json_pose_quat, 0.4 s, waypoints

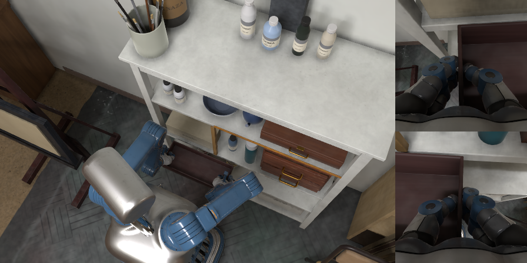R 419 -158 785, 68 0 -73, -1 -100 -1, 0, tips 0 -13 116, 15 9 120, -15 9 120. L 419 197 787, 69 1 -73, 1 -100 0, 0, tips 0 11 115, 15 -11 120, -15 -11 120. Camera -136 -422 2871, 33 23 -92, 43 -90 -7
{"right": {"position": [0.419, -0.158, 0.785], "rotation": [0.001, -0.930, 0.004, -0.368], "gripper": 0.000, "thumb": [0.000, -0.013, 0.116], "index": [0.015, 0.009, 0.120], "middle": [-0.015, 0.009, 0.120]}, "left": {"position": [0.419, 0.197, 0.787], "rotation": [0.004, -0.929, -0.003, -0.370], "gripper": 0.000, "thumb": [0.000, 0.011, 0.115], "index": [0.015, -0.011, 0.120], "middle": [-0.015, -0.011, 0.120]}}

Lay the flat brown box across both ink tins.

{"right": {"position": [0.420, -0.160, 0.680], "rotation": [0.000, -0.930, 0.002, -0.369], "thumb": [0.000, 0.007, 0.100], "index": [0.015, -0.008, 0.110], "middle": [-0.015, -0.007, 0.111]}, "left": {"position": [0.420, 0.194, 0.680], "rotation": [0.000, -0.929, -0.002, -0.370], "thumb": [0.000, -0.006, 0.102], "index": [0.015, 0.008, 0.107], "middle": [-0.015, 0.008, 0.107]}}
